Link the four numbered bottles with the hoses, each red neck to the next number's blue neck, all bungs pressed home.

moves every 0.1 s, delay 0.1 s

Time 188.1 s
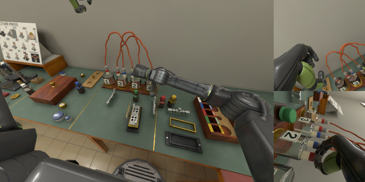C545 R503590380504546589401490510016t513534623i523563625m505565626r490542556l478542551e588564293 L459507355508594534479535409017t517475607i517430608m507457574r490460566l479461559e399525301 E513545

R503503502
R501499501
R499495500
R499495500
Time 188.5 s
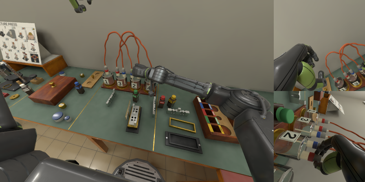C545 R502589380506548588401491511016t514532624i523561625m506564625r490542556l478542551e587563293 L458507355508594533479534409017t517475607i517430608m507457574r490460566l479461559e399525300 E513545

Rt502523491i498488496r500501500
R500496499
hold
Rt501518494i499491497m500491497
R500498499t500506498i500497499m500497499
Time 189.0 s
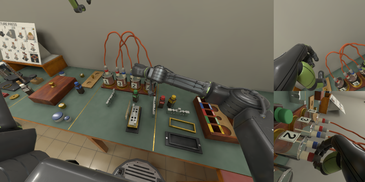C545 R502589380507548587401492512016t515531624i523561625m506563625r490543556l478542551e586562293 L458507354508594533479534409017t517475607i517430608m507457574r490460566l479461559e398525300 E513545

R500499499t500499500i500501500m500501500
Rt500497500i500504500m500503500
R500499498t500496500i500506500m500505500
R500497492t500484500i500518500m500516500r500498503l501498502
